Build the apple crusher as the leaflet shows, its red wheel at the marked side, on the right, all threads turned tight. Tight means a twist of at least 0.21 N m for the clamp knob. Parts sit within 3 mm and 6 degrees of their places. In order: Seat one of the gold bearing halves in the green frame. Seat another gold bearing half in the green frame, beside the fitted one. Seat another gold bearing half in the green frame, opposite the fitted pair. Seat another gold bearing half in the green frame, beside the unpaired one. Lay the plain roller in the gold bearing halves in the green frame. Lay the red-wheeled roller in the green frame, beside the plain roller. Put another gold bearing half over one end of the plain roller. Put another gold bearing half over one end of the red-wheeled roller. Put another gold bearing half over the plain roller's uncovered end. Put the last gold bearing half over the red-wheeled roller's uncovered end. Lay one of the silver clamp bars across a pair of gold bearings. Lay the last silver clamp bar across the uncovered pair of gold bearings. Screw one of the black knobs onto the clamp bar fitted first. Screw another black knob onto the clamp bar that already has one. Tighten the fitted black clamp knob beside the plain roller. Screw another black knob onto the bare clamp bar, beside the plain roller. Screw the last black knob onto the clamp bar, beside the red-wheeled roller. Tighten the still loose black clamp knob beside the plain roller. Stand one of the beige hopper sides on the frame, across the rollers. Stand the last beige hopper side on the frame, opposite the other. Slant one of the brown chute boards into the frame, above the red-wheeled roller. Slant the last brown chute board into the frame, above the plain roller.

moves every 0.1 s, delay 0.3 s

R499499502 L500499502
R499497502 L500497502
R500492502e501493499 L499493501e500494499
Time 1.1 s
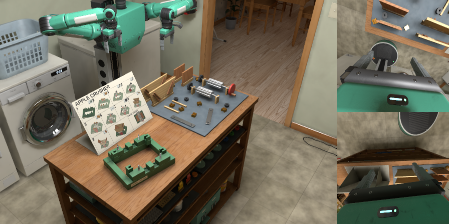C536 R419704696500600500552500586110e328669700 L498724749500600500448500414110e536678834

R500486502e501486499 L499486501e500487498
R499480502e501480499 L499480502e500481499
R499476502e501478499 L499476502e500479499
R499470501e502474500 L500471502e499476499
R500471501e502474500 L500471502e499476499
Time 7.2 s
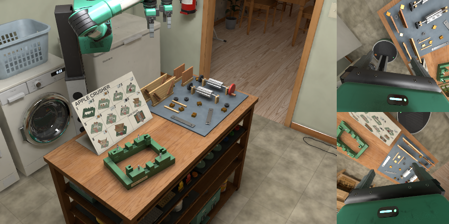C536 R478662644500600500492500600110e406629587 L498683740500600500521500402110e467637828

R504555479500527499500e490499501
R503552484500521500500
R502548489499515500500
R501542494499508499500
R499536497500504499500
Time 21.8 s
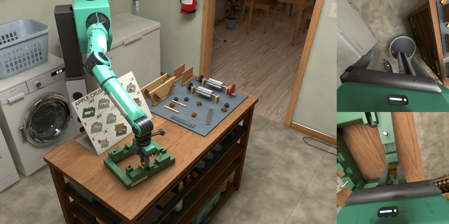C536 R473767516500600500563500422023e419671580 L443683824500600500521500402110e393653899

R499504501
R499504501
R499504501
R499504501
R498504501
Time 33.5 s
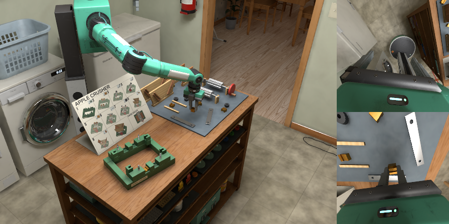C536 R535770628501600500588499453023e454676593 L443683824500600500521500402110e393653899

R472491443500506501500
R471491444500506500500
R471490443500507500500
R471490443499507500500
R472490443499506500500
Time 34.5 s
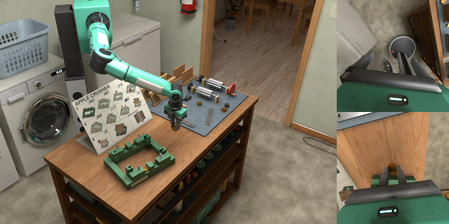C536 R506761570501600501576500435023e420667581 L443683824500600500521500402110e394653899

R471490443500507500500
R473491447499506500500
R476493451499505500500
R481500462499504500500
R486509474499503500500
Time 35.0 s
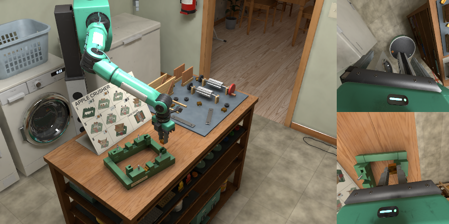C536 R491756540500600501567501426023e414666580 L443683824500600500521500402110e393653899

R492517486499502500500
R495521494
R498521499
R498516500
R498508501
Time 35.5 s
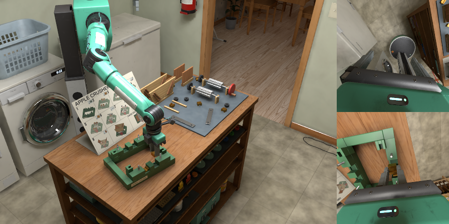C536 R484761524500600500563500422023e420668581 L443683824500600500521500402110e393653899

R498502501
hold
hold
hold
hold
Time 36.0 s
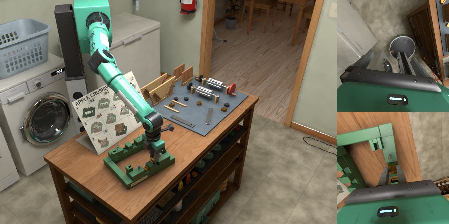C536 R483767524500600500563500422023e423669581 L443683824500600500521500402110e393653899

hold
R499498501
R500499502
R500500502
R499502502
R498503501
R499503500
R499504501
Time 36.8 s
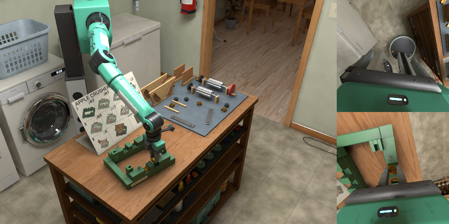C536 R484768524500600500563500422023e424669581 L443683824500600500521500402110e393653899

R499504501
R499503501
R499503501
R499503501
R499504501
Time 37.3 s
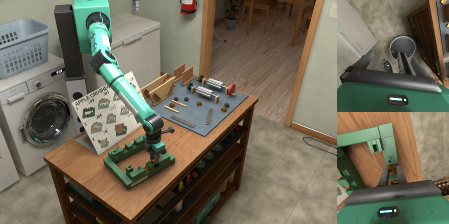C536 R484771524500600500563500422023e426670582 L443683824500600500521500402110e393653899

R499504501
R499504501
R499503501
R499503501
R499503501
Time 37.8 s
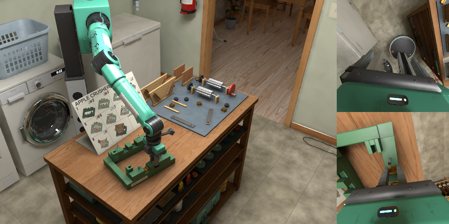C536 R484773524500600500563500422023e428671582 L443683824500600500521500402110e393653899

R499502501
R499501501
hold
hold
hold
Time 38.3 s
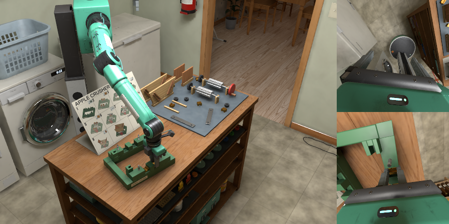C536 R484775524500600500563500422023e429672583 L443683824500600500521500402110e393653899

R499500501500500500510
R499500501500500500506
hold
hold
hold
hold
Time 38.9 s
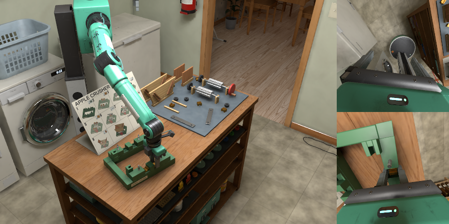C536 R484776524500600500563500422029e430672583 L443683824500600500521500402110e394653899

R499487501
R499476501
R499467503
R500464507500501500500
R501469515500504500500
R503479526500507500500e476495495
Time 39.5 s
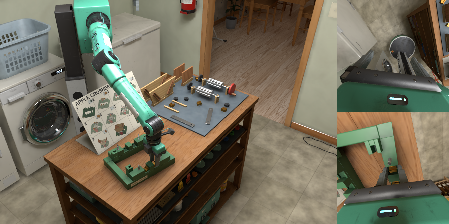C536 R484770524500600500563500422029e424669581 L443683824500600500521500402110e393653899

R506490541501510500500e477497497
R508497552501513500500e481496499
R508500560500515500500e485495499
R508501564500516500503e491497499
R508501566501517500500
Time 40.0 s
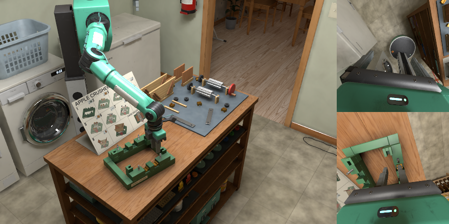C536 R486759538500600500554500416029e411666579 L443683824500600500522500402110e394653899

R509501567501517500500
R509501566501517500500
R509501565501517500500
R509501565501517500500
R508501566501517500500e517507501
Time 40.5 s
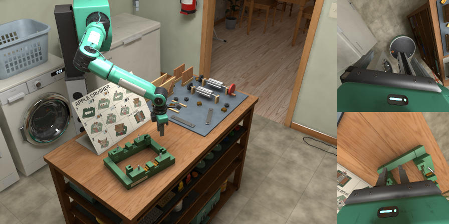C536 R492760571500600500527499404032e409664579 L443683824500600500522500402110e394653899

R508501566501517500500e520509502
R509501566501517500500
R509501565500517500500
R509501564500517500500
R509501565501517500500
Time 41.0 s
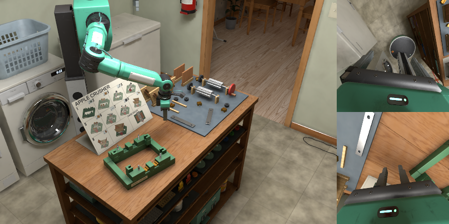C536 R497761605501600500496500400032e418666580 L443683824500600500521500402110e394653899

R508501565501517500500
R508501564500517500500
R508501561500516500500e545510517
R507504553501514500500
R506507542501511500500
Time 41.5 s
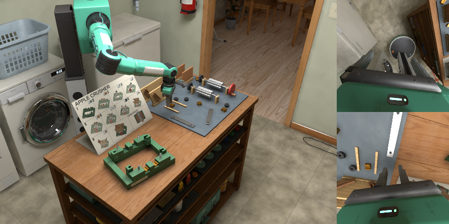C536 R503762638501600500467501406032e437672585 L443683824500600500521500402110e394653899

R503518528500508500500
R501525516500504500500
R499525506
R499520501501501500500
R499511500
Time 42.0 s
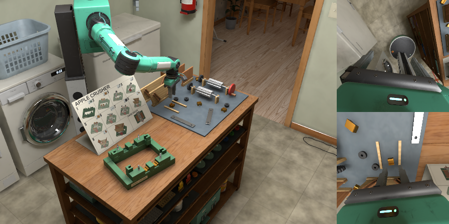C536 R507768661501600500448501415032e454678593 L443683824500600500521500402110e393653899

hold
hold
hold
hold
hold
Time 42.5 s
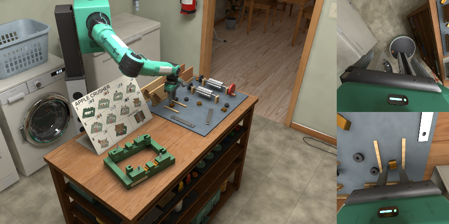C536 R507775662501600501447501415032e455680595 L443683824500600500522500402110e393653899

R500499499
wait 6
R499508500499500500500
R499517500
R499520501
R499516501
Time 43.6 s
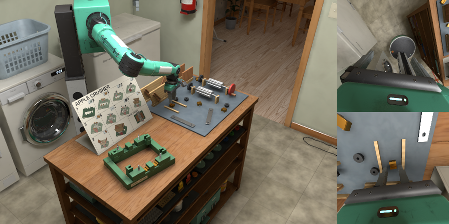C536 R507775661501600501447501415032e456680595 L443683824500600500521500402110e393653899

R498509500
hold
hold
hold
R500499500500500500480
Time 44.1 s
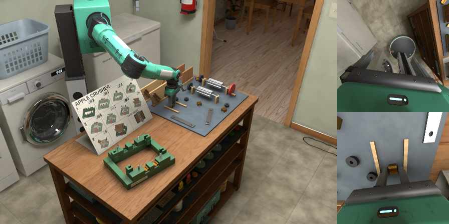C536 R507784662501600500447500415032e458683597 L443683824500600500521500402110e393653899

hold
hold
hold
hold
hold
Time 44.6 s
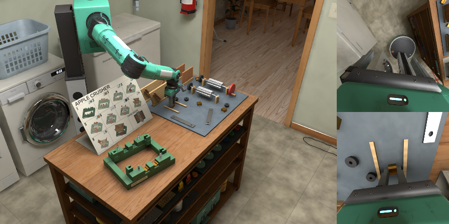C536 R507783661501600500447500415023e458683597 L443683824500600500521500402110e393653899

R498489499500499500500
R497480496500498500500
R493477488500496500500
R488480478500493500500
R482483465500488500500
R477486454500484500500
R473488447500482500500
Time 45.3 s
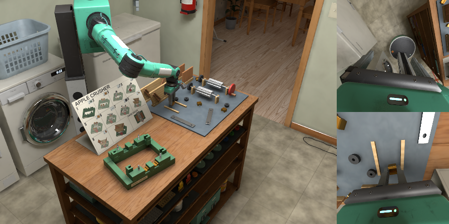C536 R505777658501600500451500413023e451679592 L443683824500600500521500402110e393653899

R471488445500481500500
R471487445500481500500
R472487444500481500500
R472487444499480500500e448483491
R472487444499480500500e449485495
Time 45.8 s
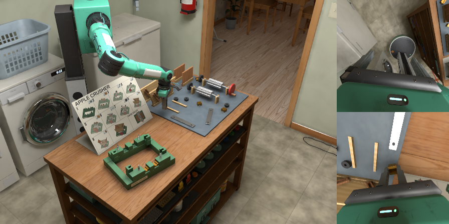C536 R492770633501600500479500402023e425668582 L443683824500600500522500402110e393653899

R471487444500480500500e451485498
R471487444500480500500e456485501
R472487445500480500500e461485503
R472487444499480500500e463489504
R472487445499481500500
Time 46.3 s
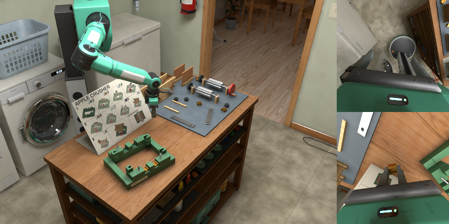C536 R477763603500600500515500401023e399660580 L443683824500600500521500402110e394653899

R472487445500481500500
R474488448500482500500
R477490454499483500500e480497505
R482499465499487500500
R486508476500491500500
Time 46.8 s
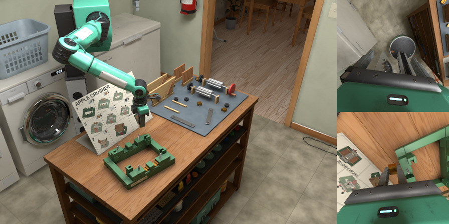C536 R463757574500600500548500412023e382654582 L443683824500600500521500402110e393653899

R492516486500495500500
R496522494
R498521499499499500500
R498516500
R499508501e502505499
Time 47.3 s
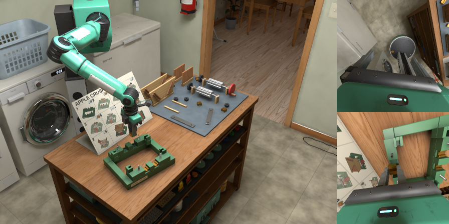C536 R456761560500600500562500422023e381656582 L443683824500600500521500402110e394653899

hold
hold
hold
hold
hold
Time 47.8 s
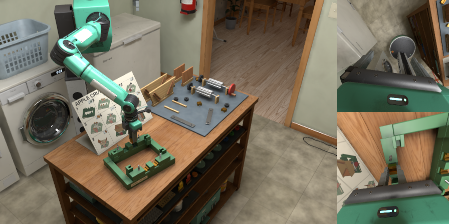C536 R455767559500600499563500422023e383658582 L443683824500600500521500402110e394653899

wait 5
R498500500
R498500500500500499500
R499502500
R499503500
R499504501
R499504501
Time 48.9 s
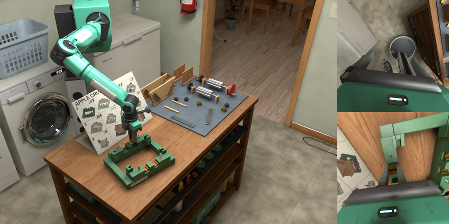C536 R455768559501600500563499422023e383658582 L443683824500600500521500402110e394653899

R499504500
R499504500
R499504501
R499504501
R499504500
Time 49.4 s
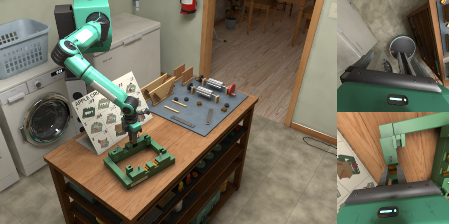C536 R455770559501600500563499422023e385658581 L443683824500600500521500402110e394653899

R499504500
R498504501
R498504501
R499505501
R499504500
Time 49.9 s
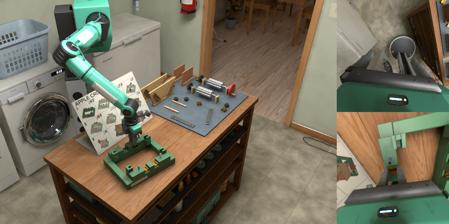C536 R455773559501600500563499422023e386659581 L443683824500600500521500402110e394653899

R499503500
R499502500
hold
R499499501
hold
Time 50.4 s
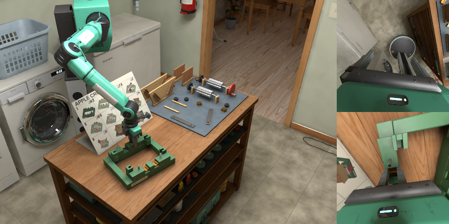C536 R455776559501600500563499422023e388660581 L443683824500600500521500402110e394653899

hold
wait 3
R499499500500500500510
R499499500500500500506
hold
hold
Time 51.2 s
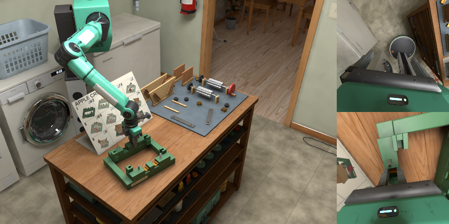C536 R455776559501600500563499422024e388660581 L443683824500600500521500402110e394653899

hold
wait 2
R498488501
R498477501
R498465500
R500459502e481490505
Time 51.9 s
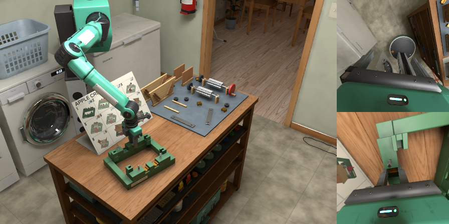C536 R456775559501600500563499422029e387659581 L443683824500600500521500402110e394653899

R503460508500499500500e482491505
R506467515500498500500
R511479527499496500500
R516489538499495500500
R521495549499494500500e513501497
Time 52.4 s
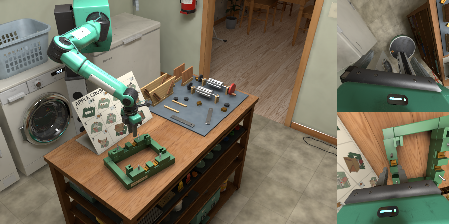C536 R457756562501600499564499423029e379654583 L443683824500600500522500402110e394653899

R523497555499493500508e518504496
R525498559498493500500e523506494
R524498559498493500500e529507494
R525498559499492500500e534511494
R524499559499492501500
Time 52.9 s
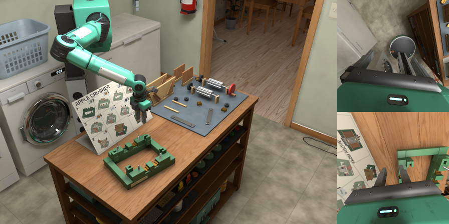C536 R468753587501600496572497431037e386654582 L443683824500600500521500402110e394653899

R525498560499492500500
R523499559498493500500
R522498559498493501500
R522498559498493501500
R522498559499492500500
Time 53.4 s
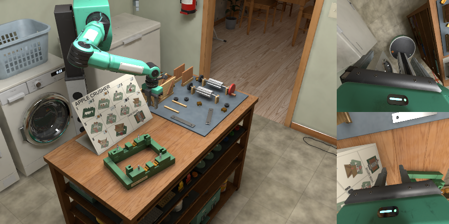C536 R482753618501600493581495441037e407660579 L443683824500600500521500402110e394653899

R522499561499492500500
R521498560498493500500
R520498560498493501500
R520498559499493501500e561518530
R520499561499492501500
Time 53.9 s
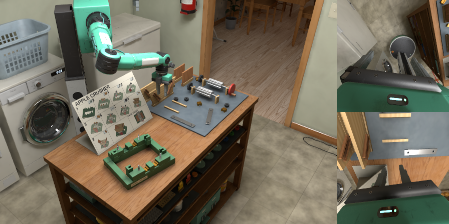C536 R494752649501599490588494453037e437672585 L443683824500600500522500402110e393653899

R519498560498492500500
R518498561498492500500
R518498560498493501500
R518498561499493501500
R518498561499493501500
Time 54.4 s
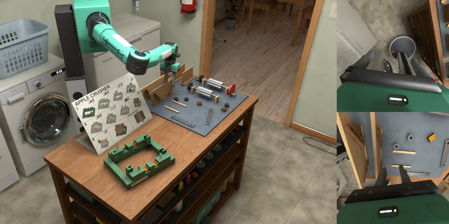C536 R506752680501599487594495465037e468681604 L443683824500600500521500402110e394653899

R518498561499492500500e540506558
R517498561498492500500e536503560
R518498561498493501500
R517499560499493501500
R518498560499493501500
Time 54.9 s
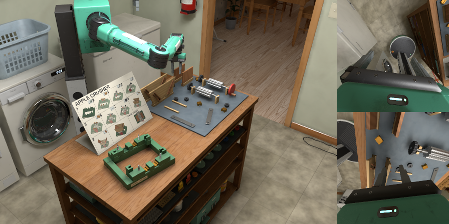C536 R516751713501599484598496479037e490686633 L443683824500600500521500402110e393653899

R518498560499492500500
R517499560499492500500
R516501555499493501500
R515503550499494501500
R512511538499495500500
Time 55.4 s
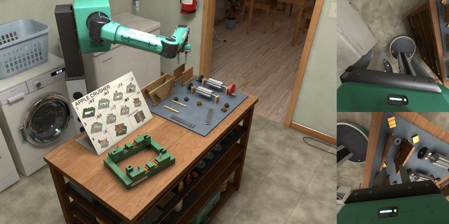C536 R526751745500598480600498492037e501687666 L443684824500600500521500402110e393653899

R508521527
R504529513500498499500
R502533504
R501533499
R500531498501500500500
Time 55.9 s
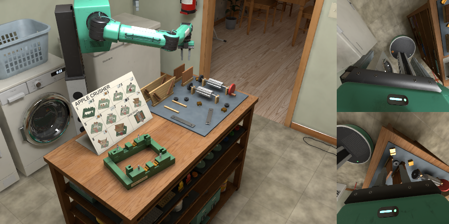C536 R531759764501598478600499499037e500690689 L443684824500600500521500402110e394653899

R499526499
R499520499
R499511499
hold
R499499498
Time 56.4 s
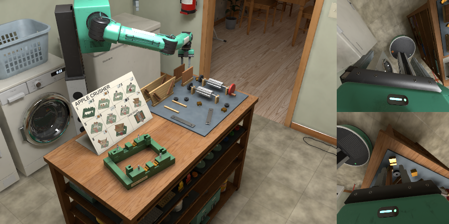C536 R532774764500598479600499500037e498698692 L443684824500600500521500402110e393653899

hold
hold
hold
R499499498
hold
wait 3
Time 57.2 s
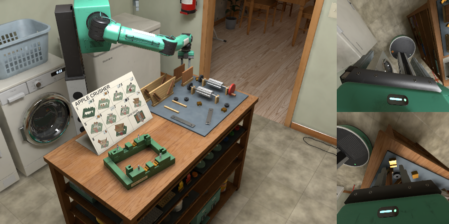C536 R532775764501598479600499500037e498698691 L443684824500600500521500402110e393653899

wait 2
R500507498500502500500
R501515498499504501500
R501518499
R500514500
R499508499
hold
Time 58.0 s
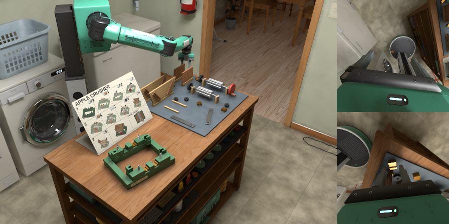C536 R532780764499597478600500496037e497701694 L443684824500600500521500402110e393653899

hold
R499499499500500500475
hold
R499499499
hold
